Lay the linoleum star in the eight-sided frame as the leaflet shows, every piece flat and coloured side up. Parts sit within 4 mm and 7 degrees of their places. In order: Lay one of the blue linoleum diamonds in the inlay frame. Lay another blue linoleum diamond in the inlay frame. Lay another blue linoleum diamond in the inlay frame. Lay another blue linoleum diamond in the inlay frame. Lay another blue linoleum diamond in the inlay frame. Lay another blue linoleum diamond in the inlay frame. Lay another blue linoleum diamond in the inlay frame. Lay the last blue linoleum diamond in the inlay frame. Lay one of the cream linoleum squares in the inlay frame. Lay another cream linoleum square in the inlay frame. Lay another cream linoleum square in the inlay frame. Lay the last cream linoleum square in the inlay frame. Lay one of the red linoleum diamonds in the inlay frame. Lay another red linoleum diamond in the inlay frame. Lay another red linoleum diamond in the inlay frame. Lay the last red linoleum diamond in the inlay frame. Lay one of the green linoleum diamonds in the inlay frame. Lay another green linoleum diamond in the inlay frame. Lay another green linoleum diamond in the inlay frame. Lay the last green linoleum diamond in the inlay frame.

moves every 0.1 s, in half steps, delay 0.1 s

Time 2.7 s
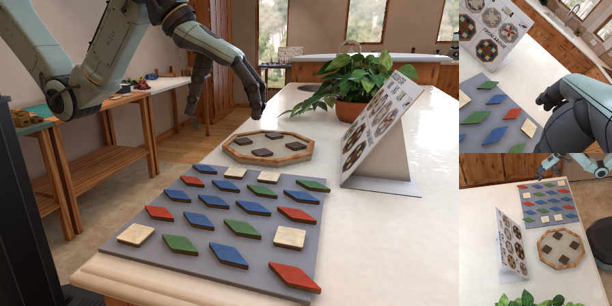C522 R496535397500600500598500481115t519487648i527625649m505626650r484626645e406533427

hold
B501500504
B505500514
B510500527
R505502503 B515501539
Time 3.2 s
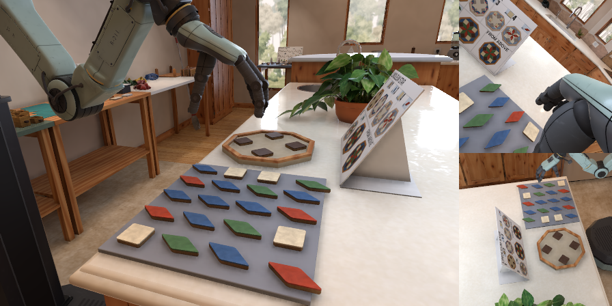C522 R500534403500600500599500485115t519487648i527625649m505626650r484626645e410533430

B519501549
R504502505 B521501554
B521501555
B520501555
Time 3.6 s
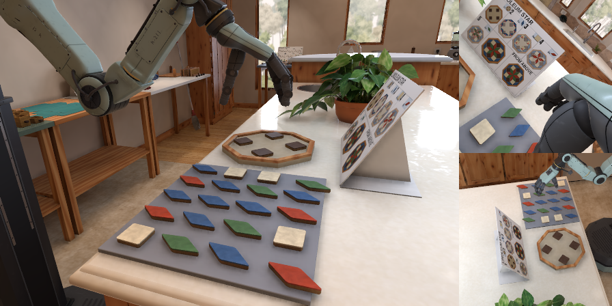C522 R516535432500600500600500501115t519487648i527625649m505626650r484626645e423533443

B519501550
B516501542
B512501532
B507500519
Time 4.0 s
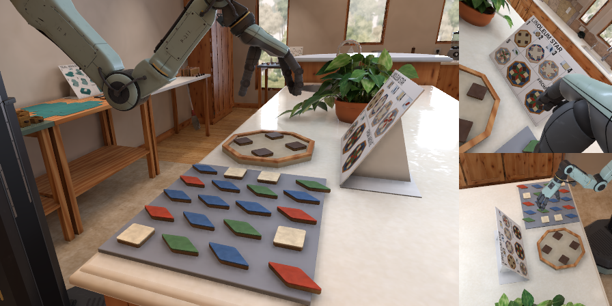C522 R526535456500600500599500514115t519487648i527625649m505626650r484626645e431533455

R496498495 B503500505
B503500491
B508500477
R502500496 B513500465
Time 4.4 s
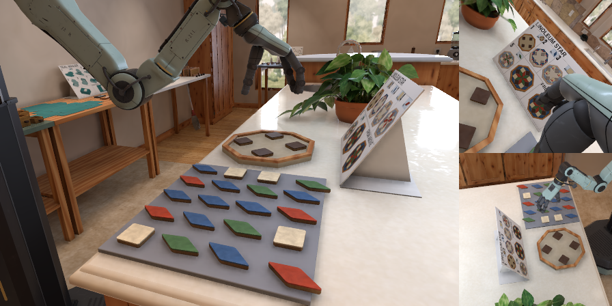C522 R526534455500600500599500514115t519487648i527625649m505626650r484626645e432533455

R506504497 B517500455
B519499447
R500500496 B521499443
B521499444
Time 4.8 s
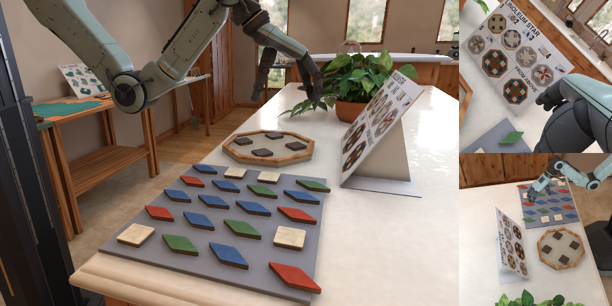C522 R532535429500600500600500499115t519487648i527625649m505626650r484626645e438533444

B520499447
B517499453
R501500503 B513500464
B509500476
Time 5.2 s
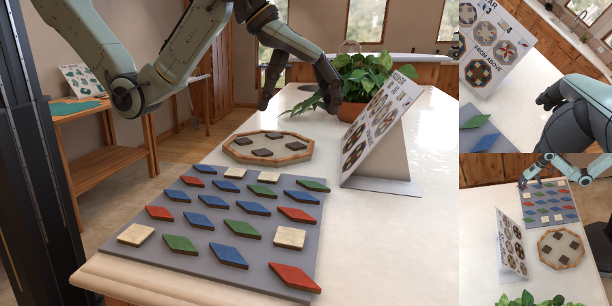C522 R533535401500600500599500484115t519487648i527625649m505626650r484626645e443533430

R497498505 B505500489
hold
R500498504
hold
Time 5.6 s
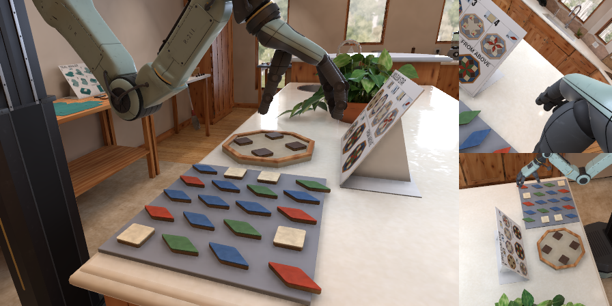C522 R533535396500600500598500481115t519487648i527625649m505626650r484626645e444533427

hold
hold
hold
hold
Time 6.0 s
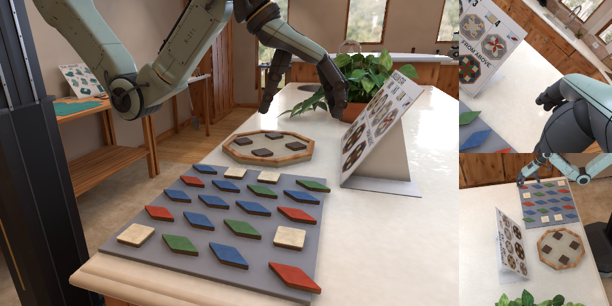C522 R533535396500600500598500481115t519487648i527625649m505626650r484626645e444533427

hold
Ri498500500m500485500r500494501
Ri495500500m500453488r500468498
Ri493500499m502433460r501430472
Rm503446443r502431442
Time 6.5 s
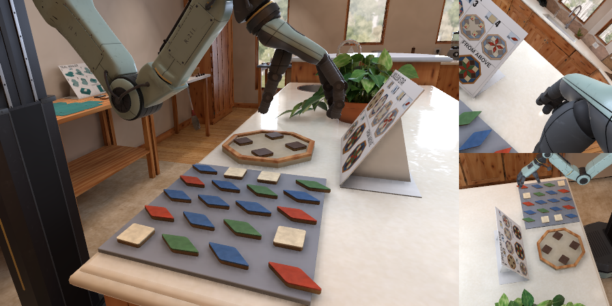C522 R533535396500600500598500481103t519487648i524625649m505593645r483605646e444533427

Rm503474454r505461442
Rr503490465
Rm500499493r500498489
Rr500499494
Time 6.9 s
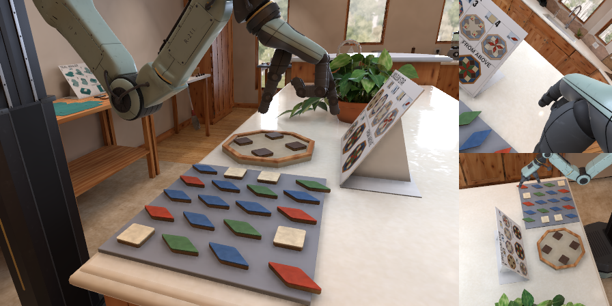C522 R533534397500600500598500481083t520487647i520625648m508553592r486549586e444533427

hold
Rr500501497
hold
hold
hold
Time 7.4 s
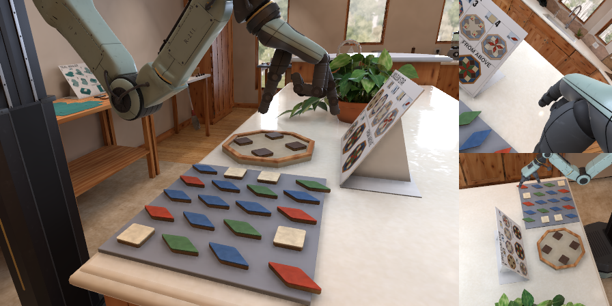C522 R533535396500600500598500481083t520487647i520625648m508553589r487548580e444533427

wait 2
R491510491500494500500t500503501i499490502
R483524482500486500500t500507501i500487502
R472542469500482500500t500510501i500485501
R461554458500478500500t500511500i500488500
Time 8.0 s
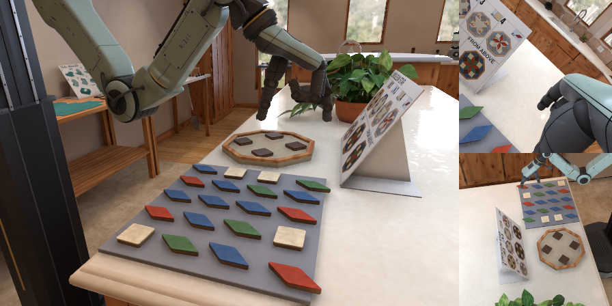C522 R531538394500600500599500488072t520492649i520614650m508553589r487548580e442534426

R452566451502476501500t500510500i500489499
R447570446503476499500t500510500i500490494
R448574445501476498500t500510500i501489488
R448574445500476500500t500510496i502490484
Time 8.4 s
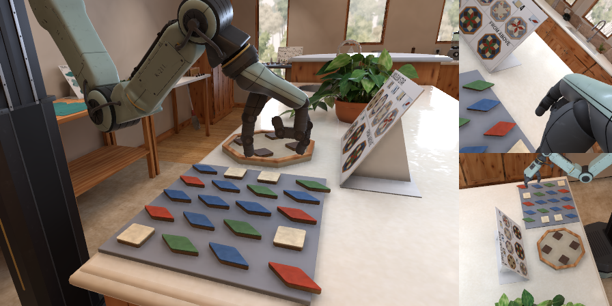C522 R520553382500600501600500506052t520505649i520599646m508553589r487548580e432538421

R446574444499476502500t500511489i502491487
R448572445500476500500t501511484i501497492
R448574445500476500500t502509484i501497497
R448572445500476500500t501504490
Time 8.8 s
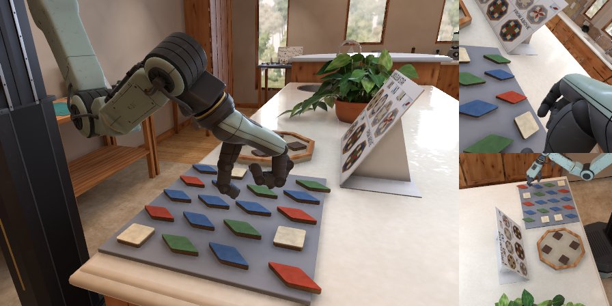C522 R508570370500600501597500525032t521519636i522589631m508553589r487548580e425540417

R455562453498476499500t501504495i500498500
R464550462498478499500t500499502
R476534473499482502500t500502501i500497499m500500499r500500498
R485520485499488502500t500499499i499500500m500500501r500500499
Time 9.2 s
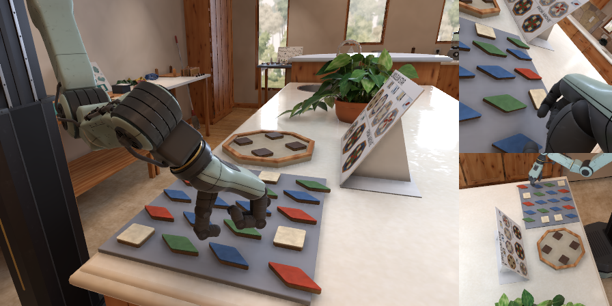C522 R499583360500600501591499542028t522523630i522587630m508553589r487548580e421538410

R492508493t500501499i500501500m500500501r500500501
R498502499500498500500t500501499i500499500m500500499r500500501
Rt500500499i500501500m500500499
Rt500500499i500499500
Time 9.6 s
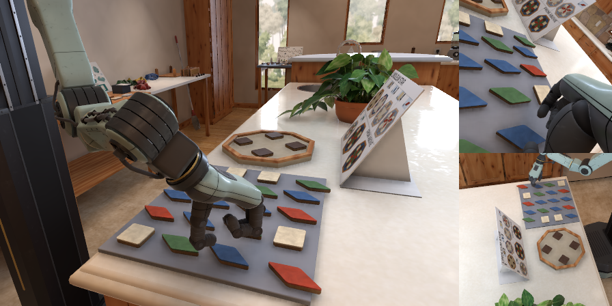C522 R498585359500600501589499546026t522524629i522586630m508553589r487548580e421537408

Rt501502499i500501500m500500501
R498510504497502501500t500502500
R496520507497504501500
R496524507
R498524504500502500500
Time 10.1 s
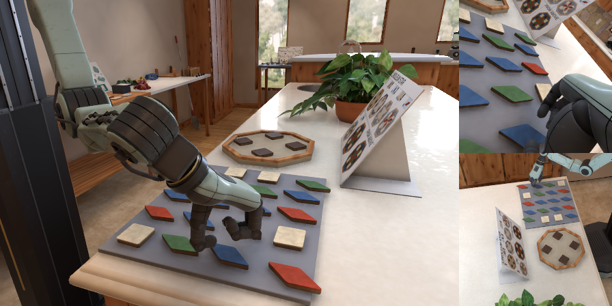C522 R497587359500600500590501544025t522526629i522587630m508553590r487548580e421538410

R499526502
R500524500t500502500i500499500
R500520500
R500512500t500504499i500496499m500500497r500500498
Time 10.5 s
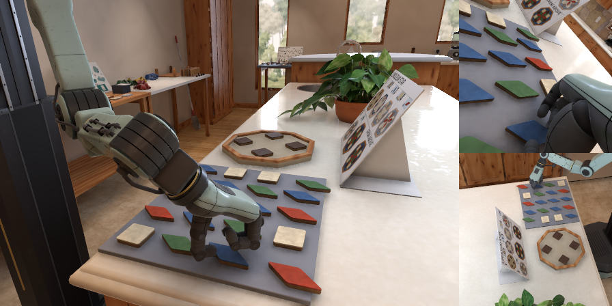C522 R497592360499600500590501543024t522526629i522587630m508553590r487548580e420539410

R500506500t500499500i500499500m500499500r500500499
Rt500502500i500498500m500500499
Rt500499501i500500501m500500502r500500501
Ri500499500
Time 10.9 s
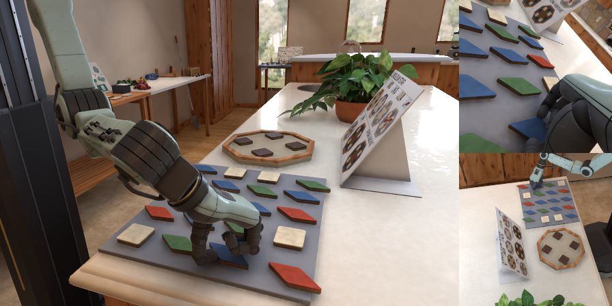C522 R497594360500600500590500543021t522528629i523584630m508552589r487548579e420539410

Rt500503500i500496500m500500501
Rt500505500i500495500
Rt500503500i500498500
Rt500501499i500499499m500500499
Rt501504498i501497498m500500497r500500497
R500498500t501505498i501495498m500500496r500500496
R501486503m500500496
R502474505500498500500t501506498i501494498m500500496r500500497
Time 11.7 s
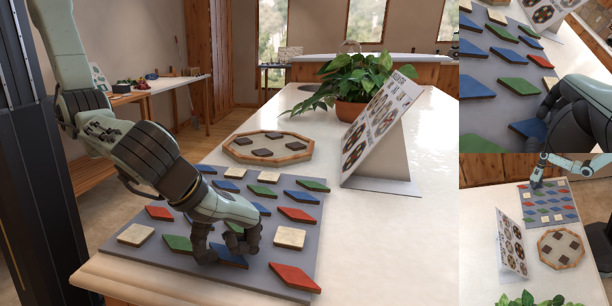C522 R497594360500600500590501543018t522530629i523582630m508552586r487549576e420539411

R505468516500494500500m500500496r500500497
R511466531500488500500t500506498m500500496r500500497
R519470553500484500500m500500496r500501497
R526476573500484500500m500500496r500501497
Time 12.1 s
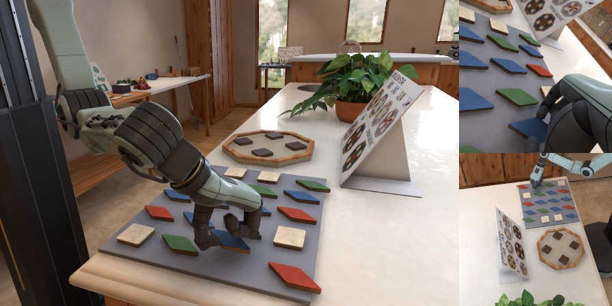C522 R499587365500600499587500549018t523530629i523582630m508553581r487549573e421540413

R529484589500482500500
R531492599502482501500m500501497r500501497
R532496600502482501500
R532500600502482501500
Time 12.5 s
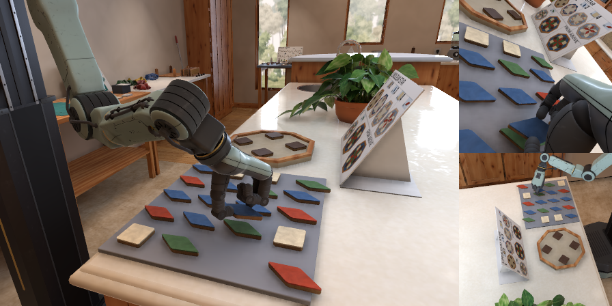C522 R505584385500600499580501560019t522530629i523582630m508553577r487550569e423543422

R532500600501482498500m500501499r500501498
R532500600501482498500
R532500600503482499500
R532500600502482501500
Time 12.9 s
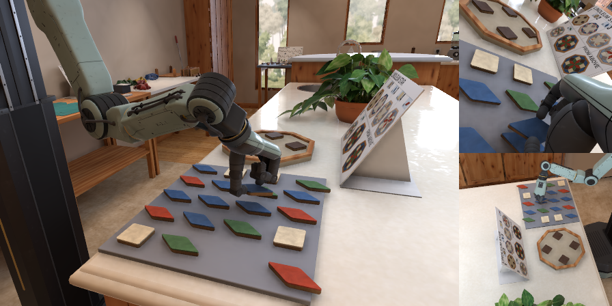C522 R512584405500600499572501570019t522530629i523582630m508554576r487551567e425544429

R532500600500482500500
R532500600501482498500
R532500600503482499500
R533500598503482499500
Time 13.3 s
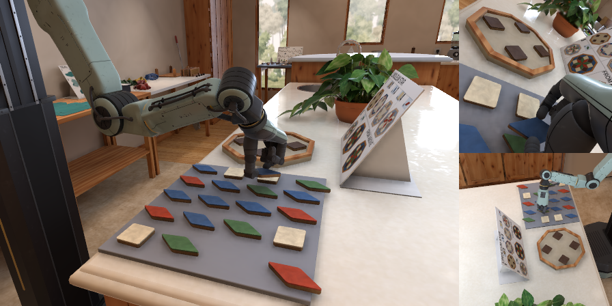C522 R520584430500600499560501580019t522530629i523582630m508554576r487551567e430544438

R533498598501482498500
R532500600501482498500
R532502600502482501500
R532504597502484501500
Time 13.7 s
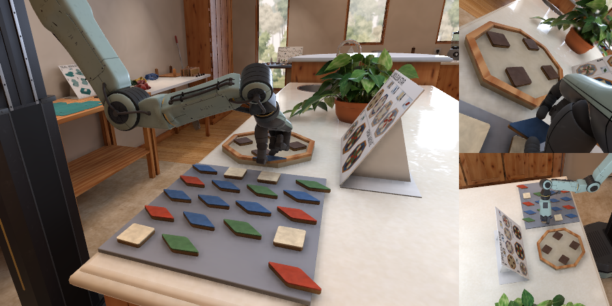C522 R527584452500600499548501588019t522530629i523582630m508554576r487551567e436542444

R528506583501484498500
R522508569501482498500
R515508547501486498500
R508506527501492498500
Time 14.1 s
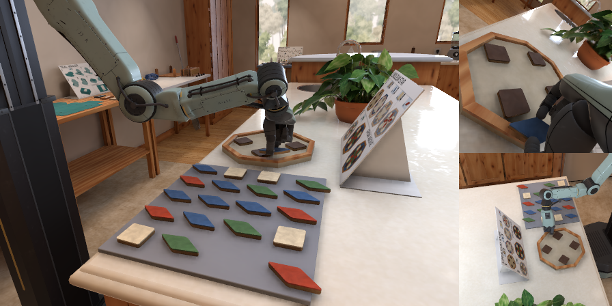C522 R533586470500600499536501593019t522530629i523582630m508554576r487551567e443539450

R503504511503496499500
hold
hold
hold
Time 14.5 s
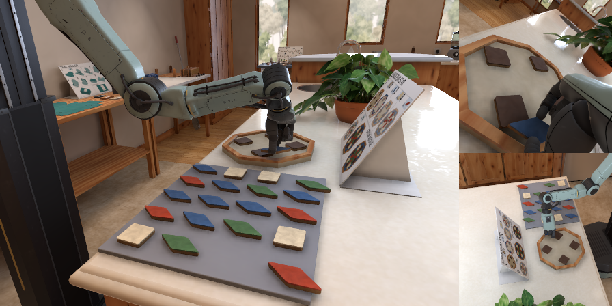C522 R534586472500600500533500594019t522530629i523582630m508554576r487551567e443538450

R499506502500498500500
R499512502
R501514503
R500514500
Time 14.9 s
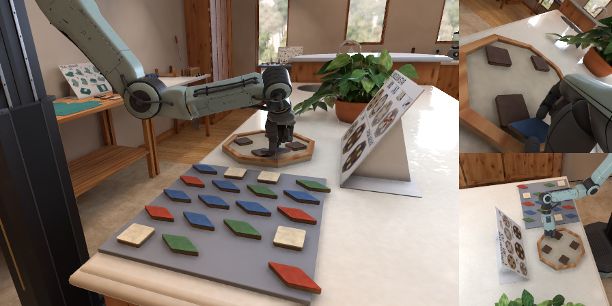C522 R534588473500600500532500595019t522530629i523582630m508554576r487551567e443538450

R498512499
R496508498t500504499i500495499
R498504499t500501500i500498500
Rt500499500i500501500
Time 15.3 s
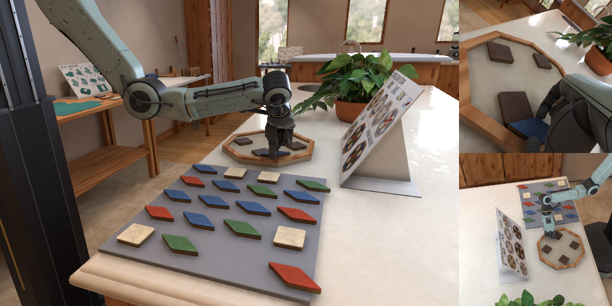C522 R533590472500600500532500595019t522530629i523582630m508554576r487551567e443538450

hold
Rt500499500
Rt500499500i500501500
Rm500499505r500498505
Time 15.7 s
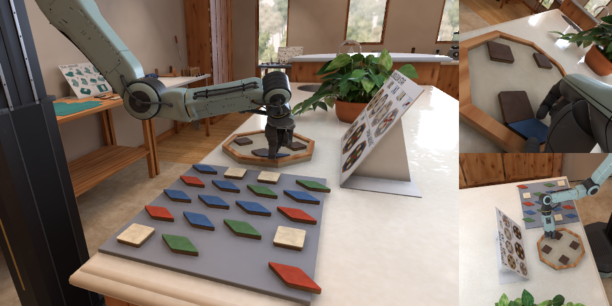C522 R533590472500600500532500595021t522529629i523583630m508554576r487551567e443538450

R498492499500498500500i500501500m500500507r500498506
R497484496t500499500i499502500m500500507r500500508
R497478485t500497500i499503500m500500507r500499507
R491478470500498500500m500499506r500499506
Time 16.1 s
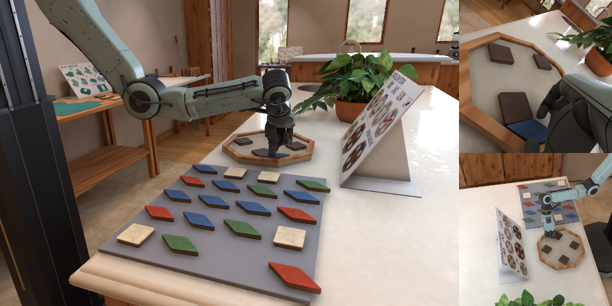C522 R533588472500600500531500595022t522528629i522585630m508554583r487550574e443538450

R484480450m500499505
R478484431500498500500m500499503r500500502
R474490418500496500500
R472496410
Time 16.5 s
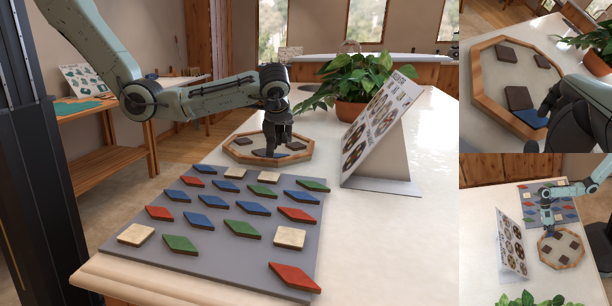C522 R529584459501600500530500595025t522525629i522587630m508553589r487549579e441539444

R473498408499498502500
R473498408499496502500
R473500408
R471500407499498502500
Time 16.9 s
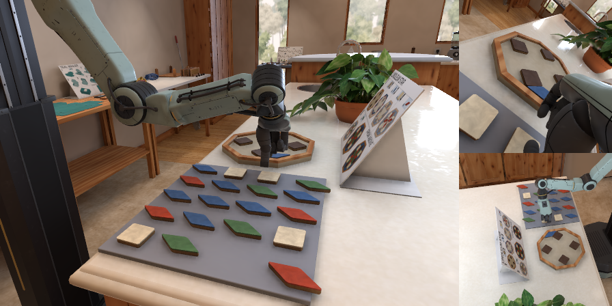C522 R524584441501600500528500596025t522525629i522587630m508552589r487549579e439539438

R470500409499496502500
R472500410
R473502408499498502500
R472504410
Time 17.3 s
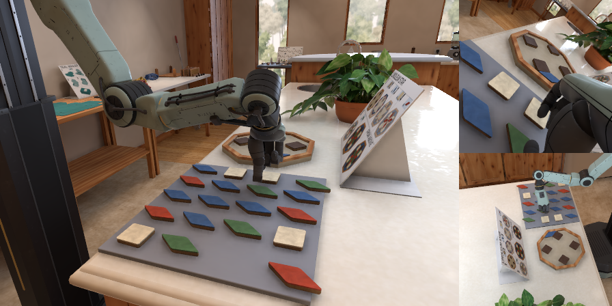C522 R517584421501600500526499597025t522525629i522587630m508552589r487549579e438537429

R475508420498496499500
R481508435498496499500
R487508457
R493508476499498502500
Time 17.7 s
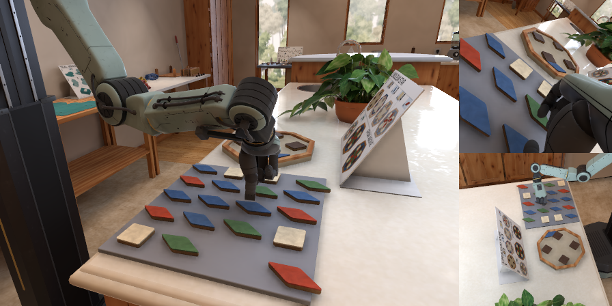C522 R511585401501600500523499597025t522525629i522587630m508552589r487549579e438533419

R497504489
hold
hold
hold
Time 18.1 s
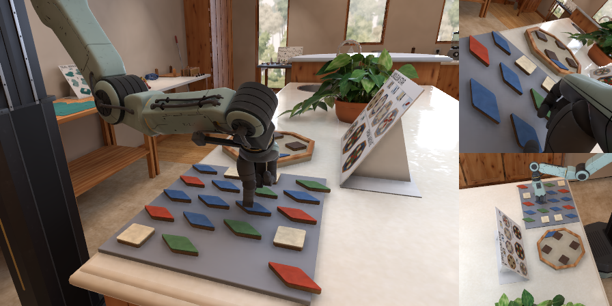C522 R511586399500600500523500597025t522525629i522587630m508552589r487549579e439533418

R499514502
R499528502500502500500
R499530502
R500524500t500502500i500498500
